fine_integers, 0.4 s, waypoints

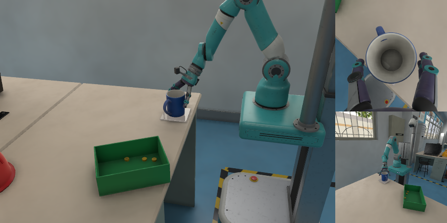R 441 87 836, 45 41 -79, 69 -73 1, 106, tips 0 -64 122, 10 63 123, -10 63 123. Camera 169 1207 1429, 24 -84 -49, -97 -26 -3
44073,8731,83643,-25794,-10354,-8792,10590,0,-6380,12203,967,6296,12298,-967,6295,12339

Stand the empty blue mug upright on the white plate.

40890,5767,89854,-25804,-10350,-8778,10590,0,-6352,12199,967,6309,12289,-967,6284,12346
